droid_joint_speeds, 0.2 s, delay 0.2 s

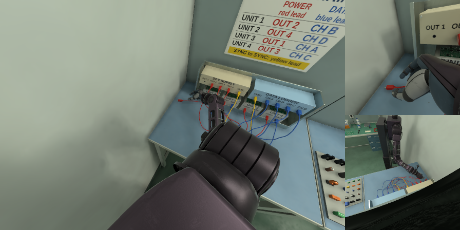R joints -4 18 53 93 47 -56 26, 397 -509 969, 68 34 -65, 43 -90 -3, 15, tips 13 20 104, 13 59 105, 6 36 63, -8 34 56, -18 33 50. Torso joints 815. Base. Head -45 55. Camera 100 -54 1525, 41 -40 -82, -71 -71 0

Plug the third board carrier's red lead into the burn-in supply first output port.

[0.31, 0.18, -0.33, -0.71, -0.09, 0.30, -0.39, 0.81, 0.000, 0.000, 0.000, 0.000, 0.000, 0.000, 0.000, 0.000, 0.000, 0.000, 0.000, 0.000, 0.000, 0.000, 0.000, 0.000, 0.000, 0.000, 0.00, 0.00, 0.00]
